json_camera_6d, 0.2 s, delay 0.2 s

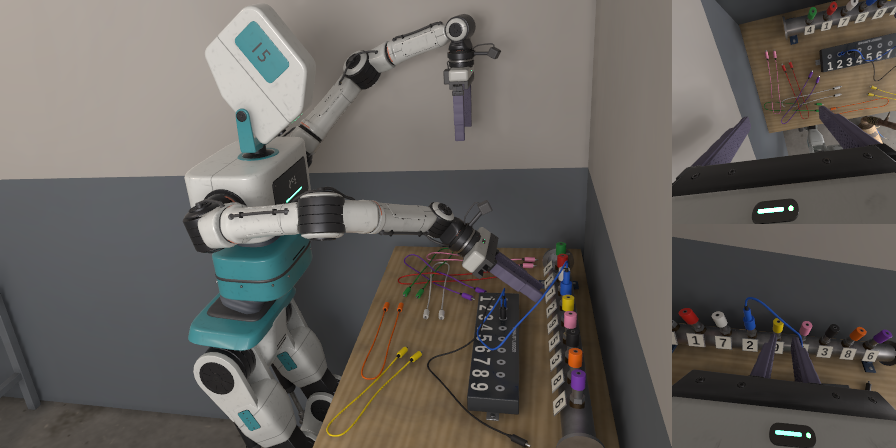R 424 141 1321, 81 58 -2, -31 40 -86, 27. L 339 -253 1647, 11 92 39, -31 40 -86, 128. Base. Camera 1659, -11 -92 -39
{"right": {"position": [0.424, 0.141, 1.321], "rotation": [0.491, -0.709, -0.505, -0.308, 0.402, -0.863], "gripper": 0.027}, "left": {"position": [0.339, -0.253, 1.647], "rotation": [0.944, 0.025, -0.329, -0.311, 0.400, -0.862], "gripper": 0.128}, "base": [0.000, 0.000, 0.000]}

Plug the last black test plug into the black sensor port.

{"right": {"position": [0.386, 0.208, 1.252], "rotation": [0.488, -0.646, -0.588, -0.450, 0.391, -0.803], "gripper": 0.027}, "left": {"position": [0.339, -0.253, 1.647], "rotation": [0.944, 0.025, -0.329, -0.311, 0.401, -0.862], "gripper": 0.128}, "base": [0.000, 0.000, 0.000]}
